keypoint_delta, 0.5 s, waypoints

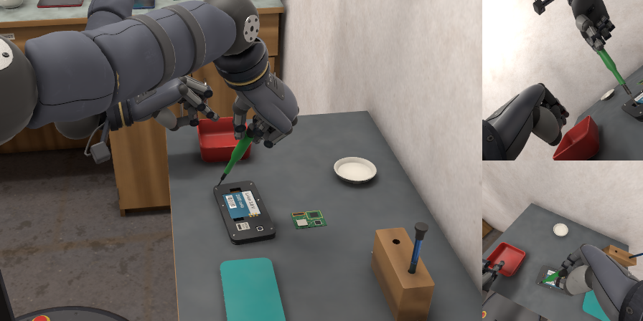R 9 471 773, -36 89 29, 93 33 16, 3, tips 16 35 125, 16 60 126, 7 45 62, -10 43 56, -22 42 51. L -52 526 925, 80 54 26, -55 83 -1, 0, tips 21 -44 80, 18 -46 124, 6 -43 74, -10 -40 66, -22 -39 59. Base. Camera 1489, 0 56 83, 100 1 0

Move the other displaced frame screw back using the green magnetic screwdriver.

R544530484467472514456475515t501510497i501488496m500500500r500499500l501500500 L500500500t500500500i500499501m500500500r500500500 B500500500
